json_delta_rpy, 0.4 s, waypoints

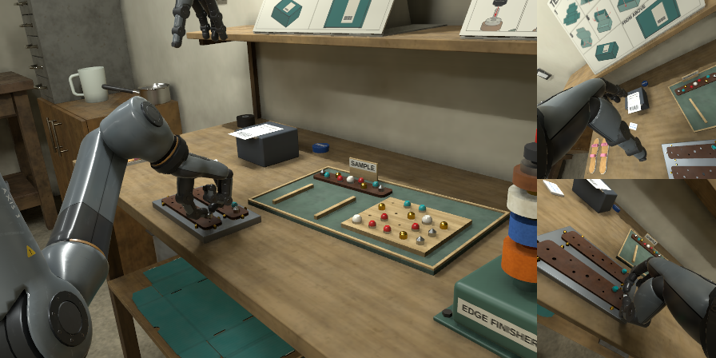R 469 -210 35, 5 -2 -100, 95 -32 5, 0, tips 17 34 108, 25 56 110, 6 45 63, -14 43 57. L 619 -94 323, 0 0 -100, -100 0 0, 96, tips 17 13 122, 29 -106 123, 6 -107 125, -18 -107 121. Camera -114 -773 392, 75 56 -35, 57 -82 -8

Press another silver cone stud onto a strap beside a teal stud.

{"right": {"position": {"x": 0.1, "y": 0.7, "z": -3.1}, "rotation": {"roll": 0.0, "pitch": 0.1, "yaw": 0.1}, "thumb": {"thumb_x": 1.1, "thumb_y": 3.6, "thumb_z": -1.5}, "index": {"index_x": 0.0, "index_y": -4.5, "index_z": -2.5}, "middle": {"middle_x": 0.0, "middle_y": -0.5, "middle_z": 2.6}, "ring": {"ring_x": 0.0, "ring_y": -0.9, "ring_z": 2.5}}, "left": {"position": {"x": -0.1, "y": 0.1, "z": 0.0}}}
